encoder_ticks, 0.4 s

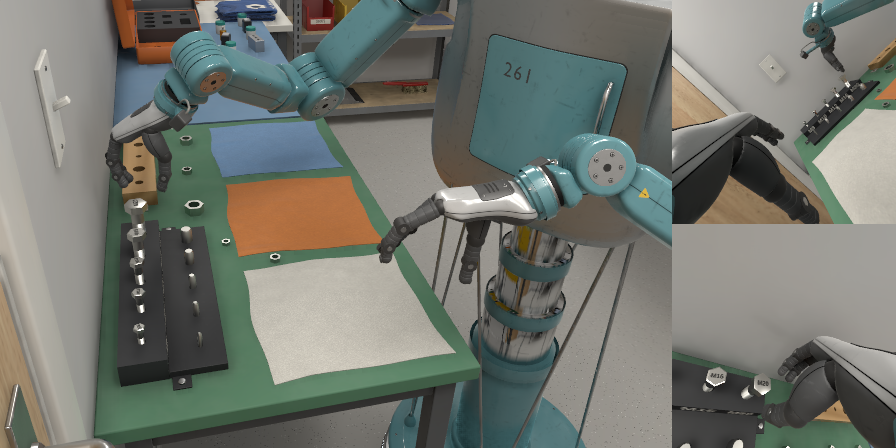R joints 25 33 -3 100 0 -100 58, 487 -466 946, 0 -1 -100, 48 -88 1, 46, tips 15 16 124, 21 77 126, 4 77 125. L joints 23 27 -47 131 12 -61 24, 407 10 982, 32 -27 -91, -69 59 -42, 96, tips 15 12 123, 21 -106 124, 4 -106 125. Torso joints 364. Base. Camera 971 323 1430, -66 -54 -53, -65 76 4
2332,2422,2014,3190,2050,907,2712,46,15,16,124,21,77,126,4,77,125,2305,2351,1515,3536,2189,1354,2317,96,15,12,123,21,-106,124,4,-106,125,364,0,0,2048

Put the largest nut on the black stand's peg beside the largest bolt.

2190,2481,2113,3324,2166,947,2622,55,15,12,124,21,82,126,4,81,125,2305,2351,1514,3536,2189,1354,2317,96,15,12,123,21,-106,124,4,-106,125,364,0,0,2048
